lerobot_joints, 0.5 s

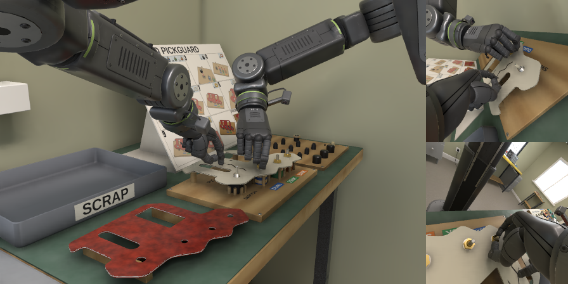R joints 78 18 -108 71 130 -71 -106, 439 -23 29, -5 4 -100, -82 57 7, 5, tips 14 27 90, 15 52 90, 5 36 57, -8 34 52, -18 33 47. L joints 74 44 -103 101 72 -27 -11, 495 78 33, 15 -2 -99, -32 94 -7, 0, tips 28 -66 80, 25 -94 101, 5 -33 54, -8 -32 50, -19 -32 46. Torso joints 793. Base. Camera -69 461 273, 78 -57 -26, -59 -81 1
{"right_j1.pos": 78.3, "right_j2.pos": 18.1, "right_j3.pos": -108.4, "right_j4.pos": 71.4, "right_j5.pos": 129.8, "right_j6.pos": -71.0, "right_j7.pos": -106.0, "right_grip.pos": 6, "right_thumb_x.pos": 14.1, "right_thumb_y.pos": 26.5, "right_thumb_z.pos": 89.8, "right_index_x.pos": 15.2, "right_index_y.pos": 51.5, "right_index_z.pos": 90.3, "right_middle_x.pos": 5.4, "right_middle_y.pos": 36.4, "right_middle_z.pos": 57.4, "right_ring_x.pos": -8.0, "right_ring_y.pos": 33.6, "right_ring_z.pos": 52.4, "right_little_x.pos": -18.0, "right_little_y.pos": 33.1, "right_little_z.pos": 47.1, "left_j1.pos": 73.7, "left_j2.pos": 43.8, "left_j3.pos": -103.4, "left_j4.pos": 101.4, "left_j5.pos": 71.9, "left_j6.pos": -26.9, "left_j7.pos": -10.9, "left_grip.pos": 0, "left_thumb_x.pos": 27.5, "left_thumb_y.pos": -65.7, "left_thumb_z.pos": 79.8, "left_index_x.pos": 24.5, "left_index_y.pos": -93.9, "left_index_z.pos": 101.1, "left_middle_x.pos": 4.6, "left_middle_y.pos": -33.3, "left_middle_z.pos": 54.1, "left_ring_x.pos": -8.3, "left_ring_y.pos": -31.9, "left_ring_z.pos": 49.6, "left_little_x.pos": -18.5, "left_little_y.pos": -32.0, "left_little_z.pos": 45.9, "t1.pos": 792.8, "forward.pos": 0.0, "left.pos": 0.0, "turn_left.pos": 0.0}

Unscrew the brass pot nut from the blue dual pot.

{"right_j1.pos": 91.2, "right_j2.pos": 29.2, "right_j3.pos": -129.8, "right_j4.pos": 99.6, "right_j5.pos": 120.1, "right_j6.pos": -13.6, "right_j7.pos": -45.1, "right_grip.pos": 7, "right_thumb_x.pos": 15.0, "right_thumb_y.pos": 26.6, "right_thumb_z.pos": 90.4, "right_index_x.pos": 15.2, "right_index_y.pos": 52.8, "right_index_z.pos": 91.2, "right_middle_x.pos": 5.4, "right_middle_y.pos": 36.5, "right_middle_z.pos": 62.5, "right_ring_x.pos": -8.0, "right_ring_y.pos": 33.6, "right_ring_z.pos": 55.5, "right_little_x.pos": -18.1, "right_little_y.pos": 33.1, "right_little_z.pos": 50.1, "left_j1.pos": 73.0, "left_j2.pos": 41.8, "left_j3.pos": -104.7, "left_j4.pos": 98.9, "left_j5.pos": 70.2, "left_j6.pos": -29.0, "left_j7.pos": -10.3, "left_grip.pos": 0, "left_thumb_x.pos": 27.5, "left_thumb_y.pos": -65.8, "left_thumb_z.pos": 79.6, "left_index_x.pos": 22.8, "left_index_y.pos": -61.9, "left_index_z.pos": 105.9, "left_middle_x.pos": 4.6, "left_middle_y.pos": -33.3, "left_middle_z.pos": 54.0, "left_ring_x.pos": -8.4, "left_ring_y.pos": -32.0, "left_ring_z.pos": 49.5, "left_little_x.pos": -18.4, "left_little_y.pos": -31.6, "left_little_z.pos": 46.3, "t1.pos": 798.1, "forward.pos": 0.0, "left.pos": 0.1, "turn_left.pos": 0.0}
